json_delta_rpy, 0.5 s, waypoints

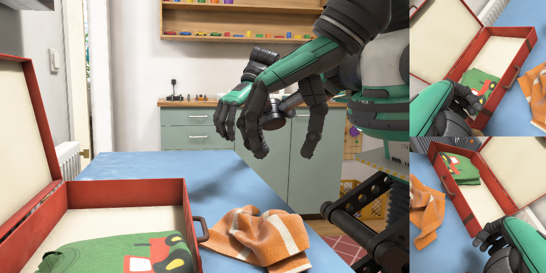R 412 -109 175, 0 -1 -100, 85 52 -1, 40, tips 15 19 124, 21 74 126, 4 74 125, -13 74 121, -28 77 109. L 447 284 223, -3 1 -100, -89 45 3, 40, tips 15 -19 124, 21 -74 125, 4 -74 125, -13 -75 122, -27 -77 109. Base. Camera 601 670 304, -13 -98 -17, -99 13 1

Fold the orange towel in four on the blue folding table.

{"right": {"position": {"x": -15.4, "y": 67.5, "z": 25.6}, "rotation": {"roll": 0.0, "pitch": 0.0, "yaw": 23.9}, "thumb": {"thumb_x": 0.1, "thumb_y": -0.2, "thumb_z": 0.0}, "index": {"index_x": 0.0, "index_y": 0.1, "index_z": 0.0}, "middle": {"middle_x": 0.0, "middle_y": 0.1, "middle_z": 0.0}, "ring": {"ring_x": 0.0, "ring_y": 0.1, "ring_z": 0.0}, "little": {"little_x": 0.1, "little_y": 0.2, "little_z": 0.0}}, "left": {"position": {"x": -48.6, "y": -35.2, "z": -9.6}, "rotation": {"roll": -0.6, "pitch": -1.8, "yaw": -17.5}, "grip": 0.42, "thumb": {"thumb_x": 0.1, "thumb_y": 0.3, "thumb_z": 0.0}, "index": {"index_x": 0.0, "index_y": -0.1, "index_z": 0.0}, "middle": {"middle_x": 0.0, "middle_y": -0.1, "middle_z": 0.0}, "ring": {"ring_x": 0.0, "ring_y": -0.1, "ring_z": 0.0}, "little": {"little_x": 0.0, "little_y": -0.2, "little_z": 0.0}}, "base": {"forward": 0.0, "left": -0.2, "turn_left": 0.0}}
